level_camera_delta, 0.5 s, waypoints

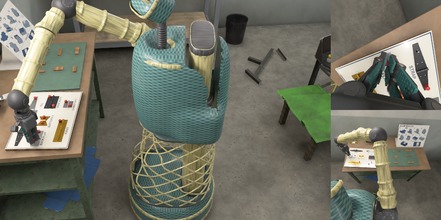R -615 1148 1086, 0 100 0, -79 0 62, 8. Base. Camera 1208, 0 67 74, 100 0 0

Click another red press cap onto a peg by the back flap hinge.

R500510500500500500496
